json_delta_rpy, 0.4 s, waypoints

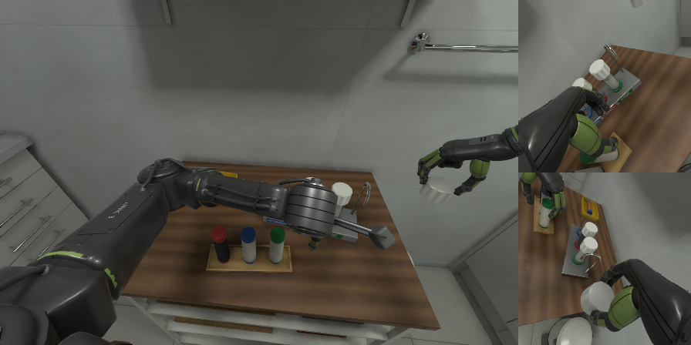R 583 -263 255, 0 -1 -100, 36 93 -1, 51, tips 15 14 124, 23 79 126, 6 80 125, -10 43 56, -22 41 51. L 409 -11 175, -1 -1 -100, -99 13 0, 47, tips 15 -15 124, 24 -78 125, 7 -78 125, -10 -40 66, -21 -39 60. Base. Head 19 41. Camera 103 26 610, 71 24 -66, 32 -95 0

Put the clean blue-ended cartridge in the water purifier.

{"right": {"position": {"x": 0.5, "y": -0.3, "z": -0.3}, "grip": 0.38, "thumb": {"thumb_x": 1.6, "thumb_y": 23.0, "thumb_z": -4.5}, "index": {"index_x": -1.1, "index_y": -11.0, "index_z": -1.2}, "middle": {"middle_x": 0.2, "middle_y": -12.1, "middle_z": -2.8}, "ring": {"ring_x": -0.3, "ring_y": -0.5, "ring_z": 0.4}, "little": {"little_x": 0.7, "little_y": -0.9, "little_z": 0.8}}, "left": {"position": {"x": 0.5, "y": -0.2, "z": -0.2}, "grip": 0.50, "thumb": {"thumb_x": 0.0, "thumb_y": -0.1, "thumb_z": 0.0}, "index": {"index_x": 0.1, "index_y": -0.6, "index_z": 0.0}, "middle": {"middle_x": 0.0, "middle_y": -0.8, "middle_z": 0.0}, "ring": {"ring_x": 0.0, "ring_y": -0.1, "ring_z": -0.6}, "little": {"little_x": 0.2, "little_y": 0.1, "little_z": 0.1}}, "base": {"forward": -1.7, "left": 10.8, "turn_left": 12.4}, "head": {"pan": -0.1, "tilt": 0.0}}
